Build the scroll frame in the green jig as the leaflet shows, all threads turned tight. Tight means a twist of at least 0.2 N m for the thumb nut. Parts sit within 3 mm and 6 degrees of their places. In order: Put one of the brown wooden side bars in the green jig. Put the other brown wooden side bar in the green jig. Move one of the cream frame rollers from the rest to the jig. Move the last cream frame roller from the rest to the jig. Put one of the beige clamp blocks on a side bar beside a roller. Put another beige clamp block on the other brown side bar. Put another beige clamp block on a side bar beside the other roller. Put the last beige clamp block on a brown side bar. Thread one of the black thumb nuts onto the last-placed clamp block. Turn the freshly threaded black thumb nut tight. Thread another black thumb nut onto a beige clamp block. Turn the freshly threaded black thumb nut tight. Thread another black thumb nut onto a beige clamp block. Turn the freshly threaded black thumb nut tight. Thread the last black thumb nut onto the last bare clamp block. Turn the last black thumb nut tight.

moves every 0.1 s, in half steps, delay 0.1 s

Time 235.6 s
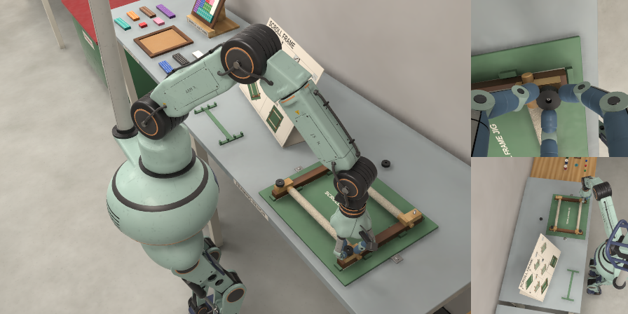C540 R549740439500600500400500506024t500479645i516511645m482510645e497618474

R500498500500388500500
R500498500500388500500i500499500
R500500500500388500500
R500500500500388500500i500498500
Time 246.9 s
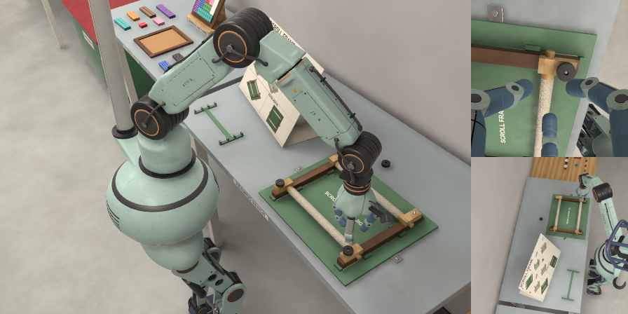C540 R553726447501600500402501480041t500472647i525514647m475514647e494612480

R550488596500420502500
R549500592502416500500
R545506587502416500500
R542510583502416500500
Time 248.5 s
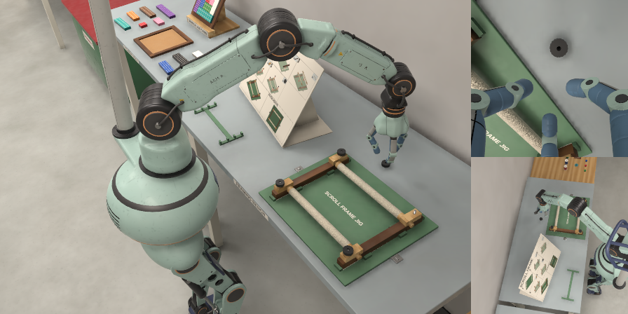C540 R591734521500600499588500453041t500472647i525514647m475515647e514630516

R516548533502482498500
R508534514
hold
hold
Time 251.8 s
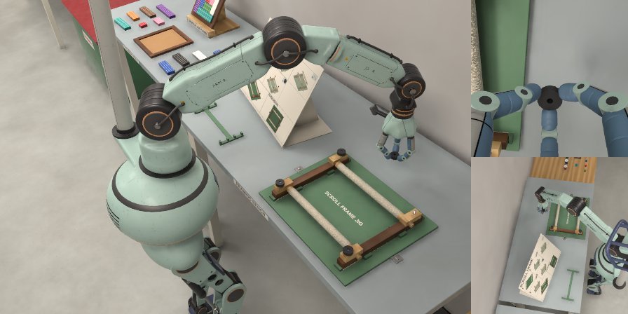C540 R595732515500600501597500525021t500481646i517510646m484509646e516635514

R503476448498418500500
R503480448498420500500
R503484450500420500500i494496497
R503486448500420500500
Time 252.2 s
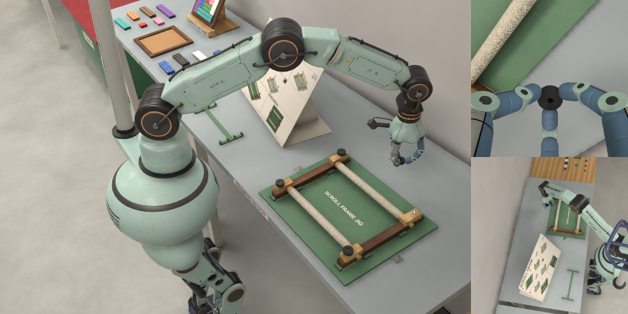C540 R596727504500600500566500575021t500482646i517510646m485509646e515633508

R503488448500418500500
R503490448498420500500
R504492446498420500500
R504496444500420500500
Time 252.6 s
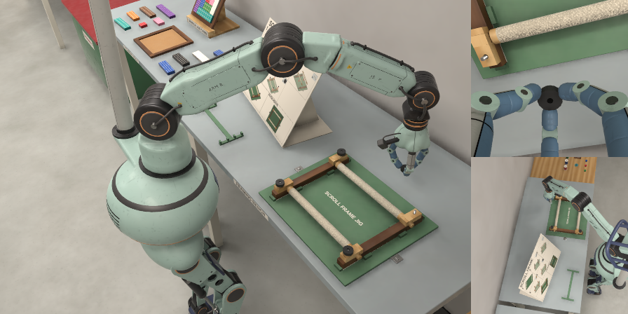C540 R597724492500600500511500599021t500482646i517510646m485509646e515633503

R504502444500420502500
R505506438498418500500
R503512436500418500500
R503522436500422500500
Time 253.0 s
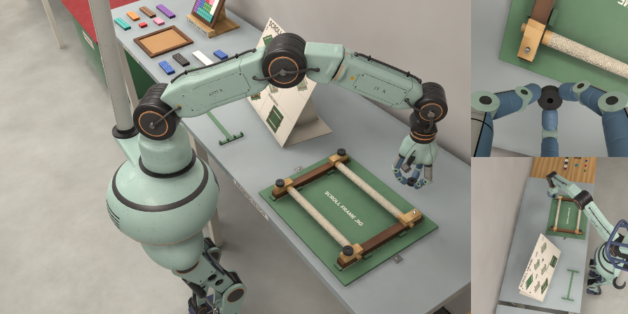C540 R598725479500600500453500588021t500482646i517510646m485509646e516637496

R505536438500428500500
R504542456500450500500
R502542476498474500500
R501526492498490498500i495497498m503497499
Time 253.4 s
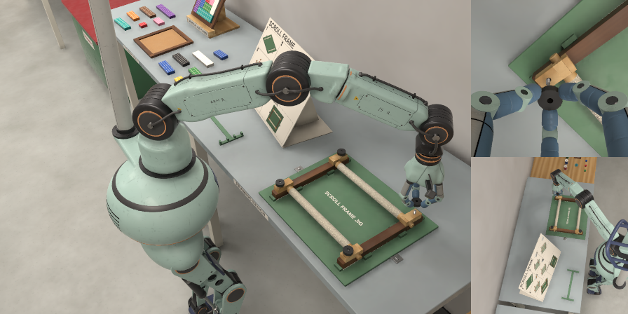C540 R598732468499600500420499560021t500482646i517510646m485509646e518645490

Rt500503499i496498499m502498499
hold
hold
R500502500i496497498
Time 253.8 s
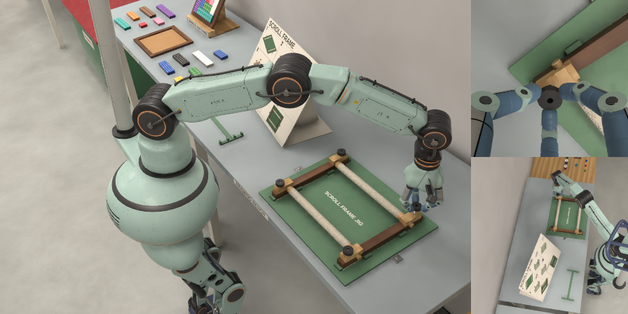C540 R598734468500600500418500558022t500481646i517510646m484509646e519646489

R499504504
R499508506
R501508506502500500500
R501506504
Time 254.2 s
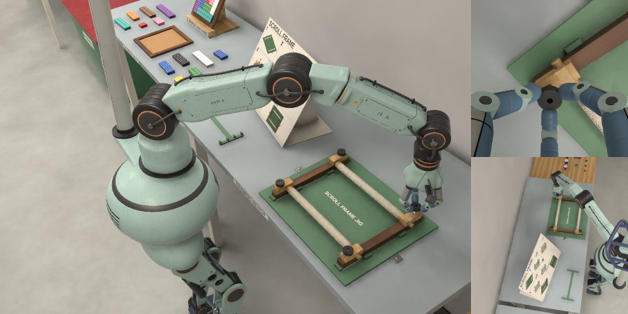C540 R598736469500600500418500558022t500481646i517510646m484509646e519646489

hold
R500504500
R500508500
R500510500
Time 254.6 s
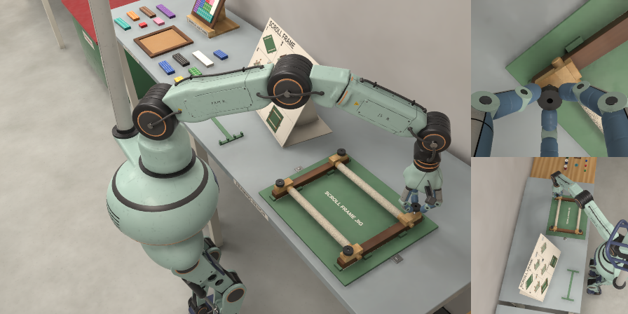C540 R598737469500600500418500558022t500481646i517510646m484509646e519647489

R500508500
R500510500
R500510500
hold
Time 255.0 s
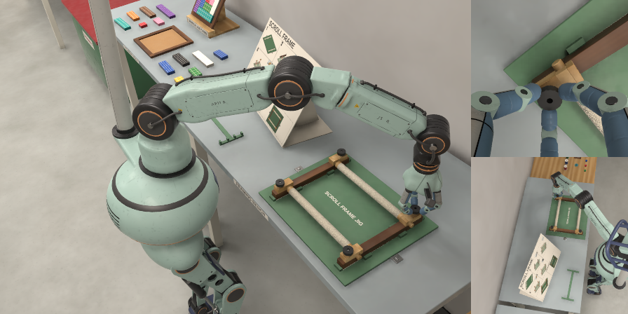C540 R599739469500600500418500558021t500481646i517510646m484509646e519648489

hold
R500502500500546502500t500504498i496497498m504498498
R500502500500590502500i497497499m503498499
R500502500500606500500i496497498m504498498
